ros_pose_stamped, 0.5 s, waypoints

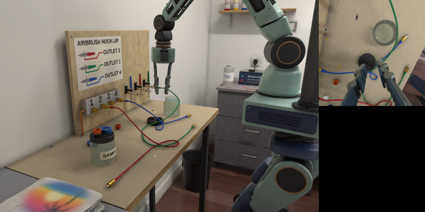R 499 41 149, 3 2 -100, -73 -68 -3, 29. Base. Camera -136 971 407, 55 -79 -29, -82 -57 0
pose: {position: {x: 0.4987, y: 0.0407, z: 0.1488}, orientation: {x: -0.916, y: 0.401, z: -0.009, w: 0.015}}
gripper: {position: 0.0285}
base: {forward: 0.0000, left: 0.0000, turn_left: 0.000}

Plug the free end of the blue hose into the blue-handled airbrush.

pose: {position: {x: 0.4283, y: -0.0343, z: 0.1352}, orientation: {x: -0.694, y: 0.719, z: -0.029, w: 0.025}}
